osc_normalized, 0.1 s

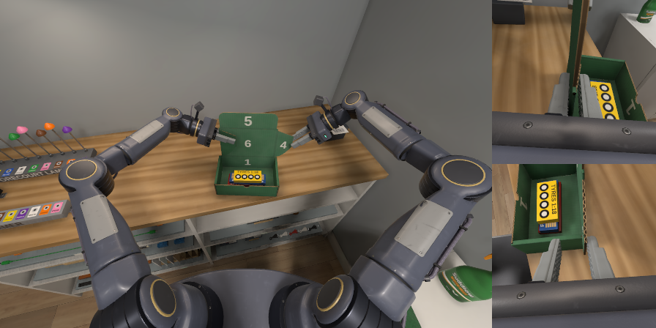R 576 -178 172, -1 73 -68, 100 -4 -6, 30. L 596 53 164, -8 -94 -34, -100 6 7, 10. Base. Head 0 50. Camera 51 0 673, 64 0 -77, 0 -100 0

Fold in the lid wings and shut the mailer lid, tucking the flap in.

[-0.057, 0.029, 0.014, -0.049, 0.008, 0.006, 0.46, 0.000, 0.000, 0.000, 0.000, 0.000, 0.000, 0.99, 0.000, 0.000, 0.000, 0.000, 0.000]
